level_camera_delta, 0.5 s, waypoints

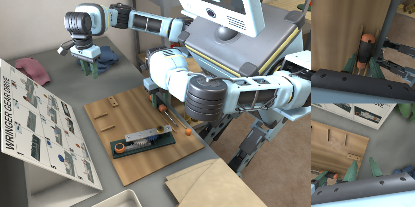R -278 511 819, 0 100 0, -85 0 52, 35. L -9 628 769, 0 100 0, 88 0 48, 40. Base. Camera 1466, -3 64 77, 100 4 0

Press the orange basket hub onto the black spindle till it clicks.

R507502496 L515422444500500500500 B500500500
